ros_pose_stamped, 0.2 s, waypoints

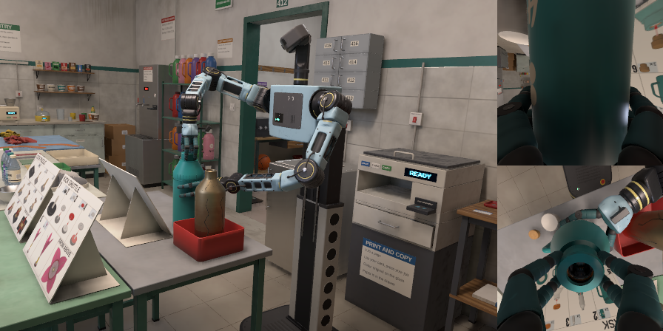R 475 -184 314, 0 0 -100, 23 97 0, 46, tips 19 -31 130, 19 31 131, -19 32 131, -19 -31 131. L 468 -173 173, 49 -84 -25, 86 50 0, 112, tips 18 69 129, 19 -69 129, -19 -72 127, -19 72 127. Base. Camera 1124 1301 590, -53 -83 -19, -85 53 5
right_pose: {position: {x: 0.4746, y: -0.1839, z: 0.3139}, orientation: {x: -0.113, y: -0.994, z: 0.000, w: 0.001}}
right_gripper: {position: 0.0456}
right_thumb: {thumb_x: 0.0194, thumb_y: -0.0306, thumb_z: 0.1303}
right_index: {index_x: 0.0186, index_y: 0.0313, index_z: 0.1309}
right_middle: {middle_x: -0.0186, middle_y: 0.0316, middle_z: 0.1310}
right_ring: {ring_x: -0.0186, ring_y: -0.0314, ring_z: 0.1308}
left_pose: {position: {x: 0.4682, y: -0.1730, z: 0.1729}, orientation: {x: 0.394, y: 0.685, z: -0.305, w: 0.531}}
left_gripper: {position: 0.1117}
left_thumb: {thumb_x: 0.0184, thumb_y: 0.0693, thumb_z: 0.1285}
left_index: {index_x: 0.0186, index_y: -0.0686, index_z: 0.1288}
left_middle: {middle_x: -0.0186, middle_y: -0.0716, middle_z: 0.1273}
left_ring: {ring_x: -0.0186, ring_y: 0.0719, ring_z: 0.1270}
base: {forward: 0.0000, left: 0.0000, turn_left: 0.000}

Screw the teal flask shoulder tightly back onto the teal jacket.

right_pose: {position: {x: 0.4747, y: -0.1839, z: 0.3143}, orientation: {x: -0.129, y: -0.992, z: -0.001, w: 0.001}}
right_gripper: {position: 0.0321}
right_thumb: {thumb_x: 0.0189, thumb_y: -0.0074, thumb_z: 0.1228}
right_index: {index_x: 0.0206, index_y: -0.0056, index_z: 0.1160}
right_middle: {middle_x: -0.0166, middle_y: -0.0053, middle_z: 0.1170}
right_ring: {ring_x: -0.0166, ring_y: 0.0056, ring_z: 0.1168}
left_pose: {position: {x: 0.4676, y: -0.1747, z: 0.1724}, orientation: {x: 0.394, y: 0.685, z: -0.306, w: 0.531}}
left_gripper: {position: 0.1073}
left_thumb: {thumb_x: 0.0184, thumb_y: 0.0427, thumb_z: 0.1351}
left_index: {index_x: 0.0186, index_y: -0.0306, index_z: 0.1348}
left_middle: {middle_x: -0.0186, middle_y: -0.0309, middle_z: 0.1347}
left_ring: {ring_x: -0.0186, ring_y: 0.0339, ring_z: 0.1350}
base: {forward: 0.0000, left: -0.0007, turn_left: -0.001}
